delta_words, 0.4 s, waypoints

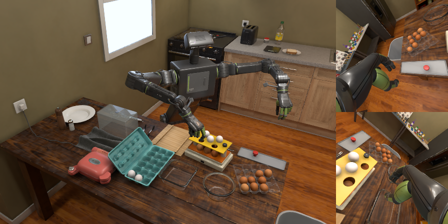R 162 892 1207, 0 100 0, 84 0 -54, 44, tips 15 18 124, 23 76 125, 6 76 125, -10 40 66, -21 39 59. L 682 857 1379, 0 100 0, -5 0 100, 34, tips 15 -22 124, 24 -71 125, 6 -71 125, -10 -40 66, -21 -39 60. Base. Camera 1910, 0 52 86, 100 -1 0

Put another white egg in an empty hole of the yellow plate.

R left 25 up 3 near 8 tipnear 1 cw 11 tipleft 1 open 6t500497500i500503500m500503500r500500500l500500500 L right 0 close 1t500501500i500500500m499500501r500500499l499500499 B500500500
